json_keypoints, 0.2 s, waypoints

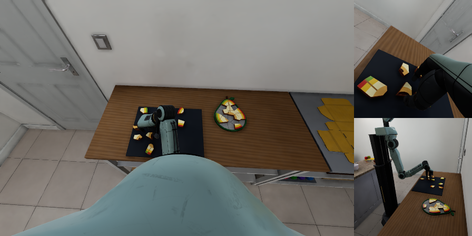R 471 199 899, 0 0 -100, 26 96 0, 28, tips 19 23 148, 20 89 150, 8 52 89, -13 49 79. Base. Camera 101 5 1632, 55 4 -83, 7 -100 0
{"arm": {"points": [470.8, 199.6, 1019.0, 464.4, 176.3, 899.0, 477.1, 222.7, 899.0], "thumb": [19.2, 23.2, 148.5], "index": [19.5, 88.7, 150.2], "middle": [8.3, 52.1, 88.9], "ring": [-13.3, 48.6, 79.4]}, "base": [0.0, 0.0, 0.000]}

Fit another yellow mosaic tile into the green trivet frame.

{"arm": {"points": [470.8, 199.6, 1010.9, 464.4, 176.4, 890.9, 477.1, 222.7, 890.9], "thumb": [19.3, 23.3, 148.5], "index": [19.1, 88.6, 150.1], "middle": [8.3, 52.0, 88.9], "ring": [-13.3, 48.5, 78.9]}, "base": [0.1, 0.0, 0.000]}
